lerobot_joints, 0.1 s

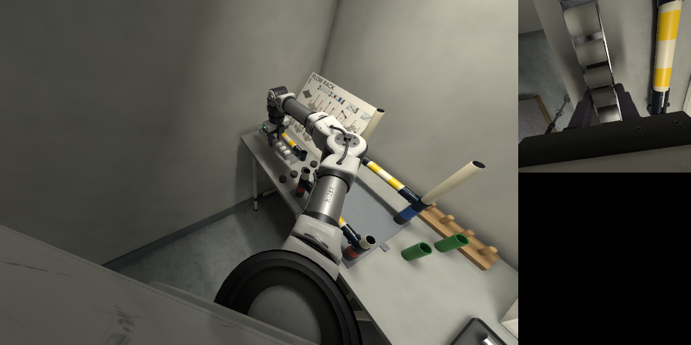R joints 19 92 -96 63 -85 86 -5, 877 140 77, 0 0 -100, 75 -66 0, 35. Torso joints 684. Base. Camera 244 23 621, 61 19 -77, 29 -96 0
{"j1.pos": 18.7, "j2.pos": 92.2, "j3.pos": -96.0, "j4.pos": 62.6, "j5.pos": -85.4, "j6.pos": 85.6, "j7.pos": -4.9, "grip.pos": 32, "t1.pos": 684.2, "forward.pos": 0.0, "left.pos": 0.0, "turn_left.pos": 0.0}

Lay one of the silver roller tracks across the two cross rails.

{"j1.pos": 25.0, "j2.pos": 95.9, "j3.pos": -93.7, "j4.pos": 73.3, "j5.pos": -83.2, "j6.pos": 88.6, "j7.pos": -9.1, "grip.pos": 22, "t1.pos": 684.2, "forward.pos": -0.1, "left.pos": -0.1, "turn_left.pos": 0.0}
